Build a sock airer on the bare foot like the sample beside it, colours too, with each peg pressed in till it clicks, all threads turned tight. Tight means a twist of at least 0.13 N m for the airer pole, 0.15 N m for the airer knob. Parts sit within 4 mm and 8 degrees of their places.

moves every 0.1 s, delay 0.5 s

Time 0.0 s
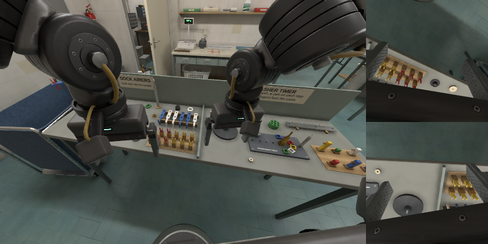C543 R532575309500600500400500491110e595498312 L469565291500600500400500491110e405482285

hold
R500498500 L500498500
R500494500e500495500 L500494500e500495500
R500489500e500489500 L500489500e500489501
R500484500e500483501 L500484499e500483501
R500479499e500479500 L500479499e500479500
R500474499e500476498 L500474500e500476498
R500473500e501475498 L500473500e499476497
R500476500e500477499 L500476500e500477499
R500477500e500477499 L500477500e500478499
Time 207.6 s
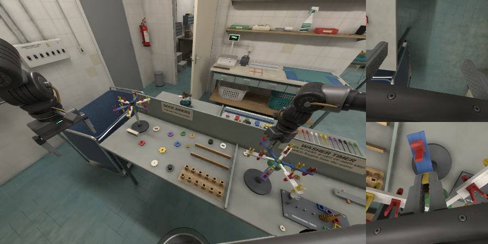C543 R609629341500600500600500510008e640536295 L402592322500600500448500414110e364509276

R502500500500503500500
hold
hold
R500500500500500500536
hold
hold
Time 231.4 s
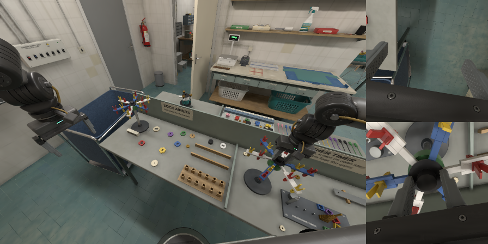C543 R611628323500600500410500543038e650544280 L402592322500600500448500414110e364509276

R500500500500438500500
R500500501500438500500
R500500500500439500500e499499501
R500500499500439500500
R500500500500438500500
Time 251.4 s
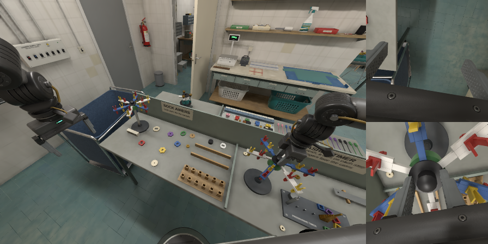C543 R611629323500600500477500403038e649542280 L402592322500600500448500414110e364509276

R500500499500447500500
R500500500500458500462
R500500500500479500500
hold
hold
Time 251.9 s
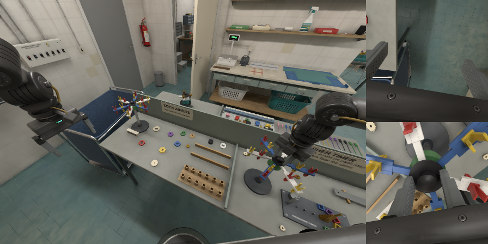C543 R611629323500600500565500424038e649542280 L402592322500600500448500414110e364509276

hold
hold
R500500500500507500500
R500500500500521500500e500498500
R500500500500531500500
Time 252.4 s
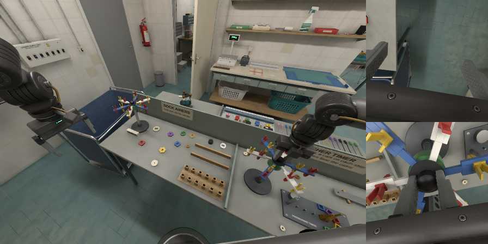C543 R611629323500600500589500454027e650543280 L402592322500600500448500414110e364508276

R500500500500535500500
R500500500500535500500
R500500500500536500500
R500500500500529500500e500498500
R500500499500515500500
hold
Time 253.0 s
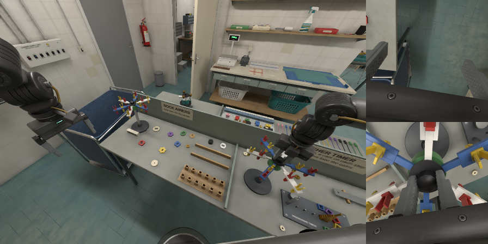C543 R611629323500600500571500430027e650542280 L402592322500600500448500414110e364509276

hold
hold
hold
hold
hold
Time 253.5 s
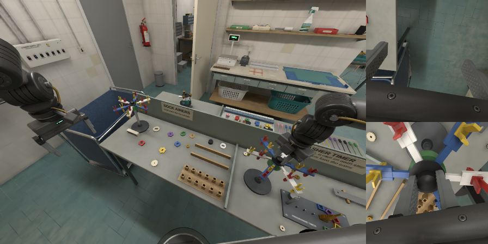C543 R611629323500600500534500406027e650543280 L402592322500600500448500414110e364509276

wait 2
R499500499500513500500
R499500499500525500500
R500500499500530500500
R501500499500531500500
R501500499500531500500
R501500499500531500500
R501500499500531500500e498497501
R500500499500530500500
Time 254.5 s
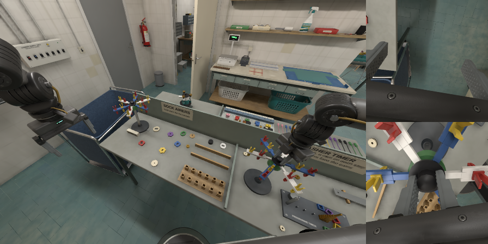C543 R611629323500600500514500401027e650543280 L402592322500600500448500414110e364509276

R500500499499520500500
hold
hold
hold
R500500499500500500513
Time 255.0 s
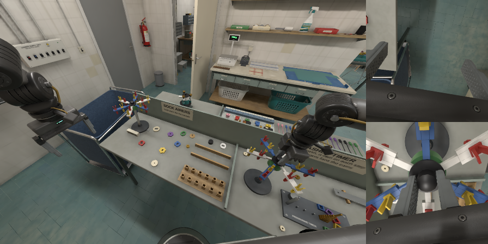C543 R611628323500600501462501408028e650542279 L402591322500600500448500414110e364508275

hold
hold
hold
R500489501500500500540
R500471501
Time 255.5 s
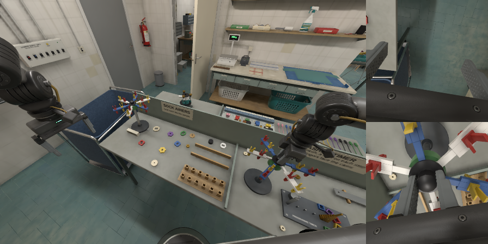C543 R611628323500600500451500413027e650542280 L402591322500600500448500414110e364508275

R490461503
R471464506e485470519
R455474511e474461533
R447485515
R443492516
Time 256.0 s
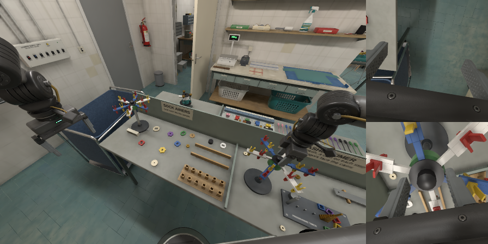C543 R611625323500600500451500413061e649542279 L402591322500600500448500414110e364508275

R442494516
R442494515e456481541
R443494514e454482537
R447494513
R454494512
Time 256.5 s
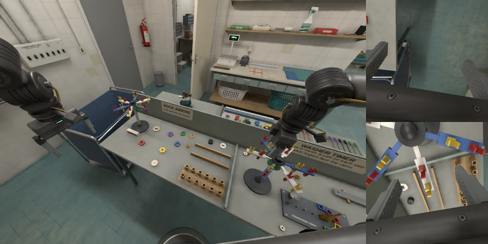C543 R590611329501600500451500413080e637526295 L402592322500600500448500414110e364509276

R465495509
R478498506
R490499503
R497499501
hold
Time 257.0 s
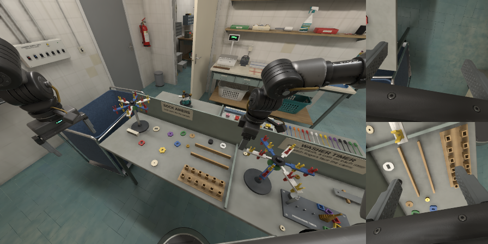C543 R562608336500600500451500413080e615518313 L402592322500600500448500414110e364508276

hold
hold
hold
hold
R501500500
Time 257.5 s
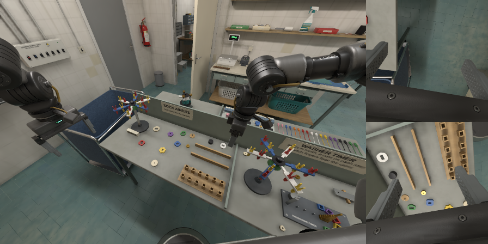C543 R556608338500600500451500413080e609517316 L402591322500600500448500414110e364508276

R501500501
hold
R500500500
hold
hold
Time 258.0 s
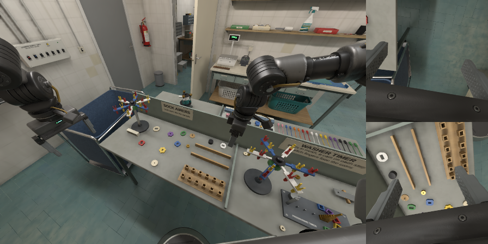C543 R556608338500600500451500413080e609517316 L402592322500600500448500414110e364508276

hold
hold
hold
hold
hold
hold
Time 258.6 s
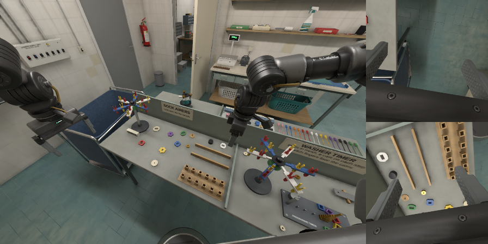C543 R556608338500600500451500413080e609517316 L402592322500600500448500414110e364508276

hold
hold
hold
hold
hold
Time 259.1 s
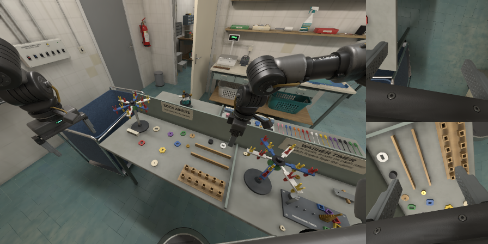C543 R556608338500600500451500413080e609517316 L402591322500600500448500414110e364508276

done
